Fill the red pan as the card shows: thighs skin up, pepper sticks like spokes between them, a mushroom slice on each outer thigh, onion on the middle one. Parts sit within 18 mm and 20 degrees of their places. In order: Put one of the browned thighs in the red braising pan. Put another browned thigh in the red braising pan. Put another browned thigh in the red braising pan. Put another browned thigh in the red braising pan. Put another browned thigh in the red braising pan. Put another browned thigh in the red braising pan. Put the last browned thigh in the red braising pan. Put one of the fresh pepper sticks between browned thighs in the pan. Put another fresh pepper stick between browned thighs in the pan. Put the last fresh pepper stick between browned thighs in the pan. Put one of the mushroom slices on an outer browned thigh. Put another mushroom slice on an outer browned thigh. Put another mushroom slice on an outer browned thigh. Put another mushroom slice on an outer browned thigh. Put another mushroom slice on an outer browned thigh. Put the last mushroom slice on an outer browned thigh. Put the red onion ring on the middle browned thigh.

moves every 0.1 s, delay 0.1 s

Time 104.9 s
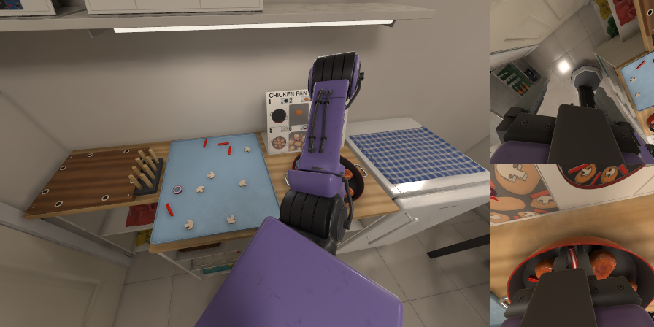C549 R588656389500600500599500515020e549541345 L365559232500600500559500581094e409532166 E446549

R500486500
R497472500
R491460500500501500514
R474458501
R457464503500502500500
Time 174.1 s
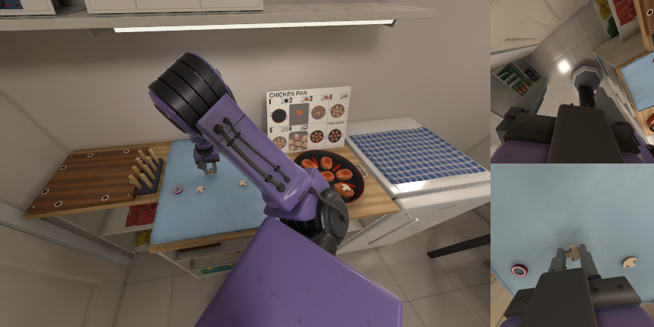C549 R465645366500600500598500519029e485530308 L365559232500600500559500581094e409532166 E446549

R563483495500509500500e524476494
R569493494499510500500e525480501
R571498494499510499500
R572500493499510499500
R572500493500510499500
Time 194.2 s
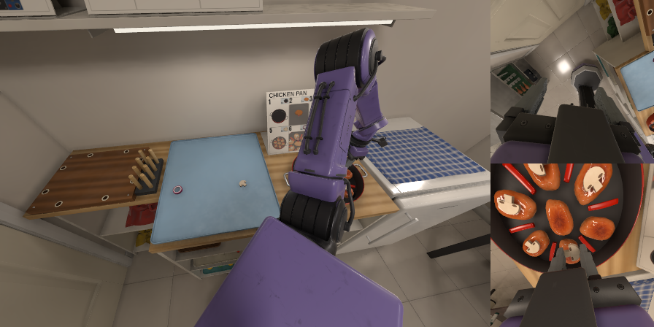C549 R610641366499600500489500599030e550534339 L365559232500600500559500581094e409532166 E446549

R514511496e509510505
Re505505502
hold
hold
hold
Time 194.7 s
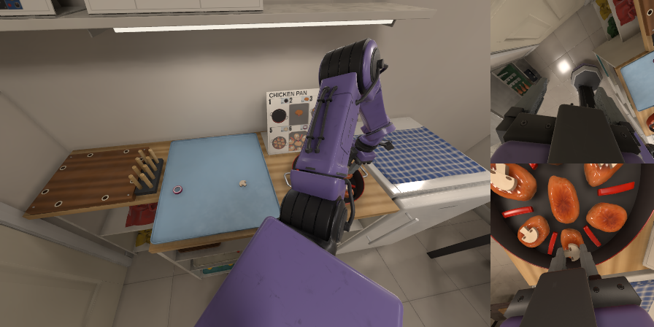C549 R613644365500600500487500599030e553536340 L365559232500600500559500581094e409532166 E446549

R501503500
R501507500
R502511500
R502513500
R501511500
R501509500
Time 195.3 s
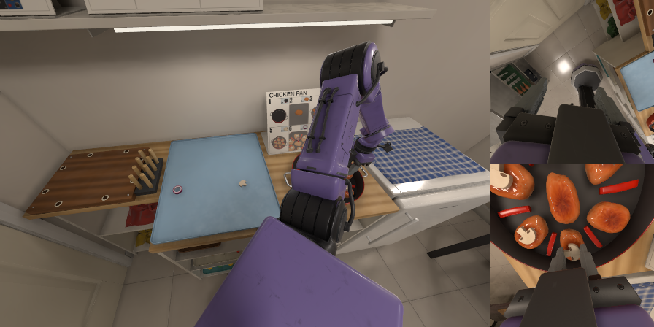C549 R614647365500600500487500599030e555538341 L365559232500600500559500581094e409532166 E446549

R500505500
R500503499500500500514
R500502499
hold
hold
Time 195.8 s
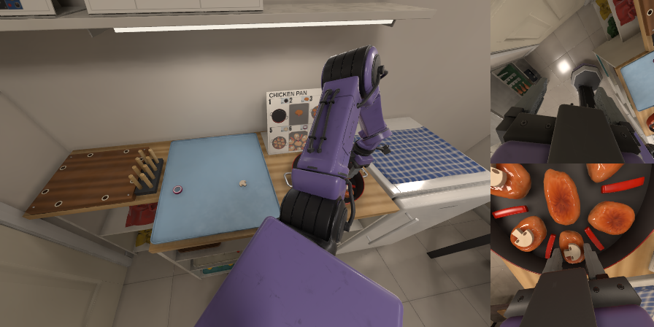C549 R614649364500600500487500599044e556539341 L365559232500600500559500581094e409532166 E446549

R500499500
R500494500
R497487500
R487477499
R474471497500500500511e471477491
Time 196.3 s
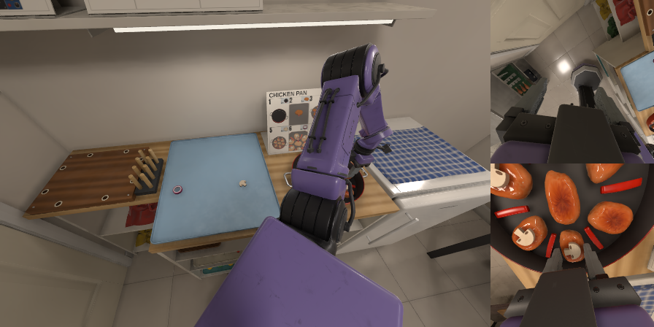C549 R613646364500600500487500599044e553537340 L365559232500600500559500581094e409532166 E446549

R456475495e461474489
R442484494e456475488
R433493494500501501500e454478486
R430498493e454480485
R429500493e454483483
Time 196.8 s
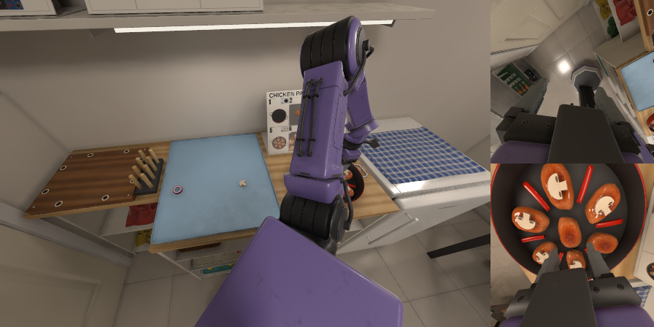C549 R591639363500600500487500599055e537527335 L365559232500600500559500581094e409532166 E446549

R429500492
R428500492
R428500492500501500500
R428500493e454492474
R428500493e455495472
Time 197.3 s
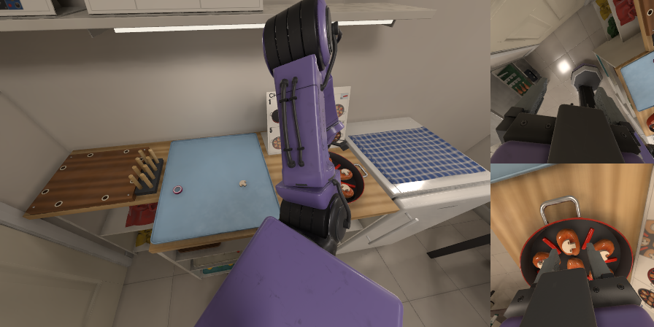C549 R565639360500600501488500599055e522522328 L365559232500600500559500581094e409532166 E446549

R429500493e457497471
R429500492499501501500e460498468
R429500492e462500467
R428500492e464502465
R428500493e466504465
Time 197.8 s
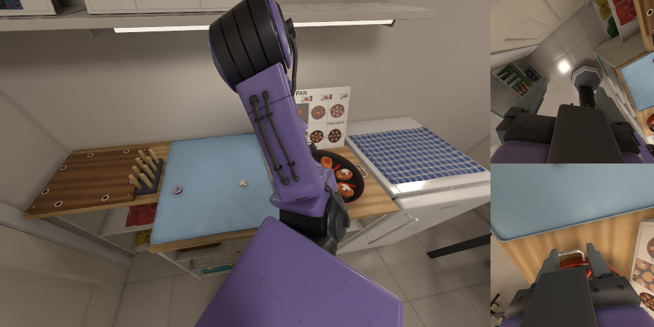C549 R537639357501600500489500599055e504521316 L365559232500600500559500581094e409532166 E446549

R428501493500501501500e469505465
R429503493
R432507493e484504478
R444516494e490505493
R459523496e493508506
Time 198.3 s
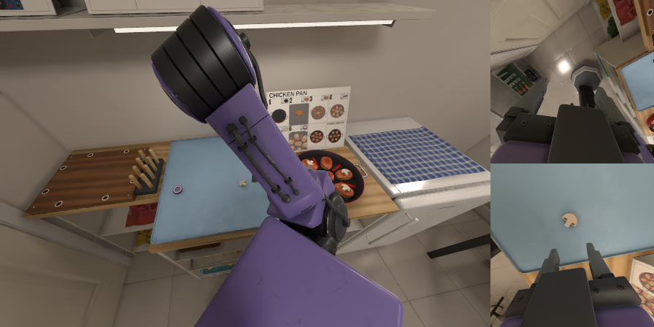C549 R506641355501600500490500599055e490523302 L365559232500600500559500581094e409532166 E446549

R475525498
R487521500
hold
hold
hold
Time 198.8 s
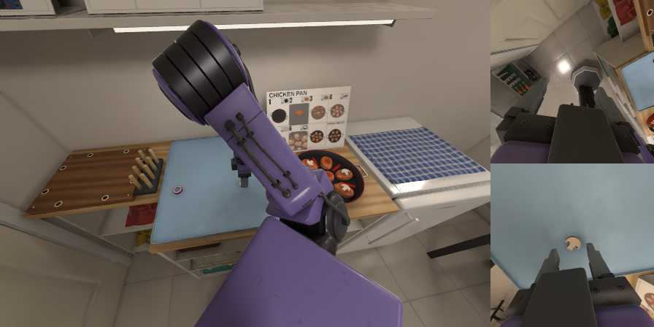C549 R500649354500600500490500600055e489526306 L365559232500600500559500581094e409532166 E446549

R500501499
hold
hold
R500505501
R499509501
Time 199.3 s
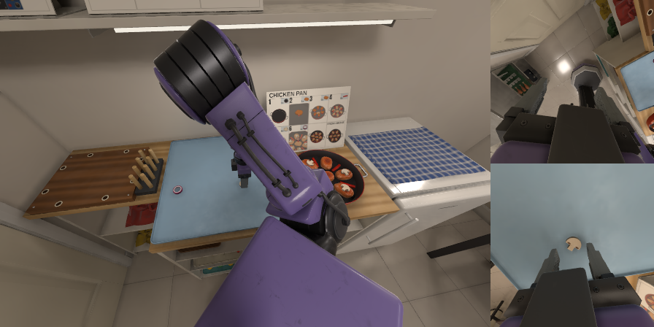C549 R500649354500600500490500599055e489526306 L365559232500600500559500581094e409532166 E446549

R499515501
R499518501
R499516502
R500513501
hold
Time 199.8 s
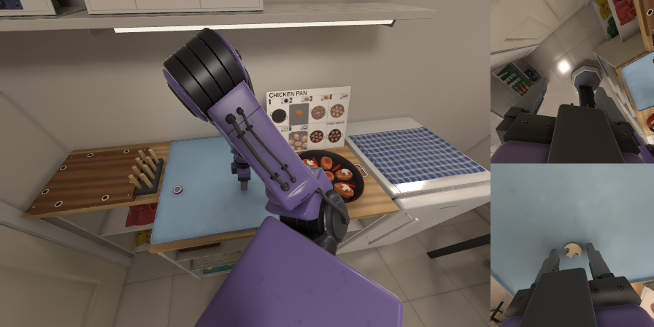C549 R500655355500600500490500600055e489529312 L365559232500600500559500581094e409532166 E446549

R500504499
R500502500
hold
hold
R500500500500500500473
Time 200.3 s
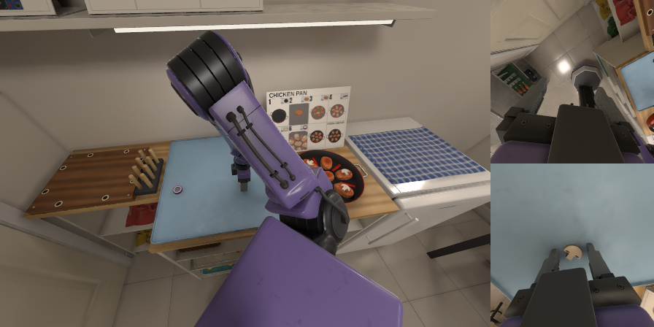C549 R500656355500600500490500600055e489529313 L365559232500600500559500581094e409532166 E446549

hold
hold
hold
R500499500
R500494500500500500496
R501485500e498494486
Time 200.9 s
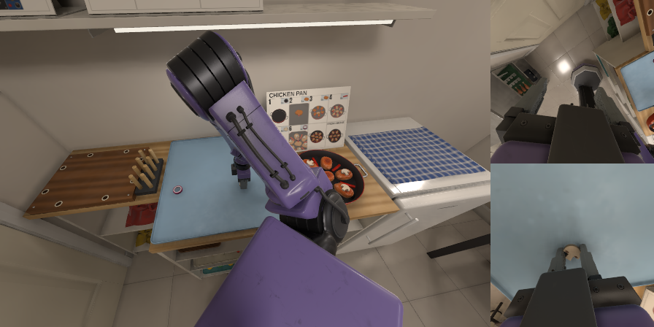C549 R500656354500600500490500600030e489529313 L365559232500600500559500581094e409532166 E446549

R504470501e500488475
R510458502e505483469
R526457507500498500500e513481479
R543464512500497500500e520483495
R559478516499495500500e526488515
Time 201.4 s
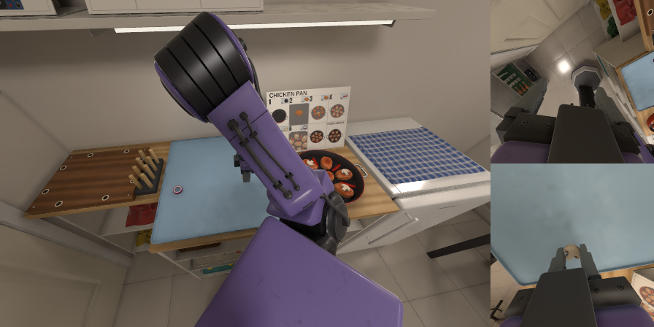C549 R506642357500600501489499599030e492523305 L365559232500600500559500581094e409532167 E446549

R567490519499494500500e529492528
R570497519500494499500
R571500519500494499500
R571500519500494499500
R572501519500495499500e538504536
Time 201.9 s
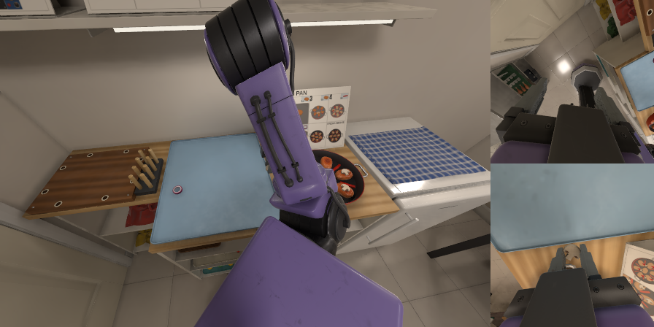C549 R533639364499600499480500598030e506520317 L365559232500600500559500581094e409532166 E446549

R573501520501495499500e539506534
R573501520501494499500e540508532
R573501520501494499500e542510530
R572501519500494499500
R572501519500494499500
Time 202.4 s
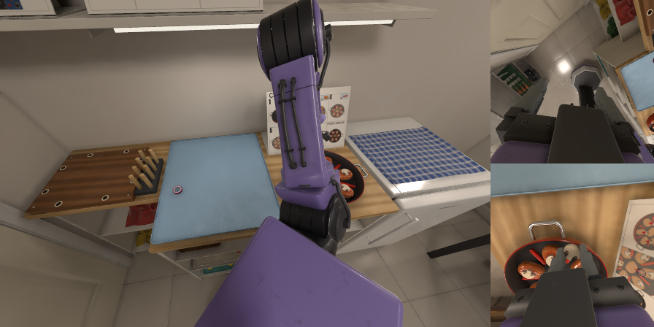C549 R562639372499600500473500596030e523523330 L365559232500600500559500581094e409532166 E446549

R572501519500494499500
R572501519501494499500
R571502519501494499500e543522519
R563505517501495499500
R553508514500496499500
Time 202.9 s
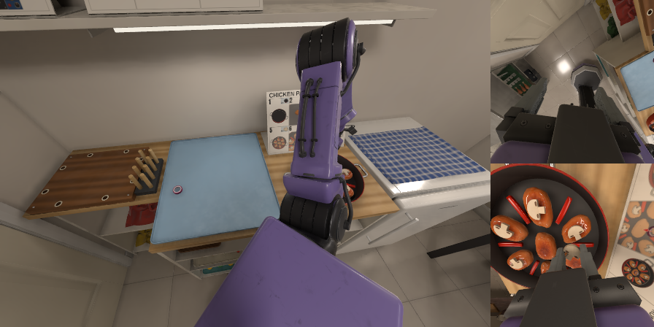C549 R590639379499600500465500594030e541531338 L365559232500600500559500581094e409532166 E446549

R536511510
R521512506
R510510503501499499500
hold
hold
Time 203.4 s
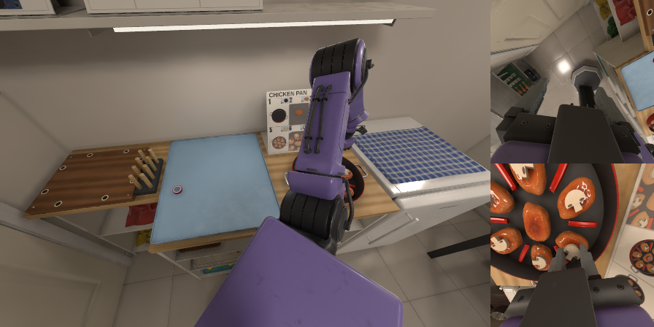C549 R600643382500600500463500593030e548536341 L365559232500600500559500581094e409532166 E446549

hold
hold
R500503500
R501507501500499500500
R501511501
R502513501500498500500
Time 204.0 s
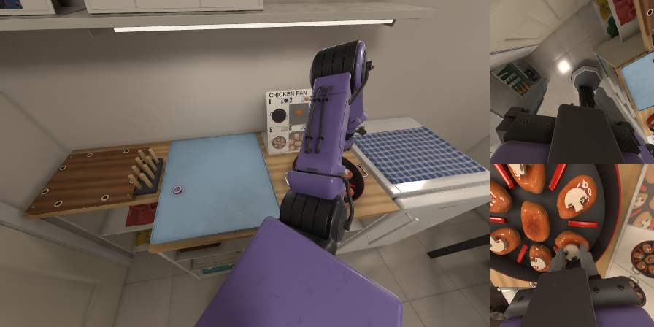C549 R600645382500600500462500593030e549537342 L365559232500600500559500581094e409532166 E446549

R501511501
R501508500
R500505500
R500503499500500500514
R500502500
